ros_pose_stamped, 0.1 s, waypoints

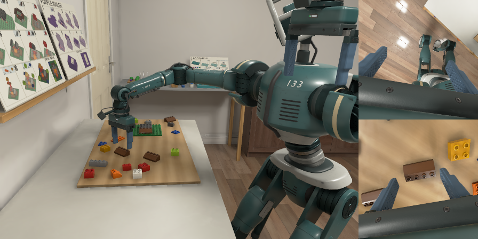R 507 -434 861, 0 0 -100, 40 -91 0, 77. L 325 273 1236, 0 0 -100, 0 -100 0, 110. Base. Camera 826 656 1310, -45 -84 -29, -89 46 3
right_pose: {position: {x: 0.5066, y: -0.4338, z: 0.8606}, orientation: {x: -0.978, y: -0.206, z: -0.001, w: 0.001}}
right_gripper: {position: 0.0773}
left_pose: {position: {x: 0.3252, y: 0.2729, z: 1.2362}, orientation: {x: 1.000, y: 0.000, z: 0.000, w: 0.000}}
left_gripper: {position: 0.1100}
base: {forward: 0.0000, left: 0.0000, turn_left: 0.000}

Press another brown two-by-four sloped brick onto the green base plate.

right_pose: {position: {x: 0.5075, y: -0.4321, z: 0.8606}, orientation: {x: -0.978, y: -0.207, z: -0.003, w: 0.001}}
left_pose: {position: {x: 0.3247, y: 0.2727, z: 1.2364}, orientation: {x: 1.000, y: 0.000, z: 0.000, w: 0.000}}
base: {forward: 0.0002, left: 0.0005, turn_left: 0.000}
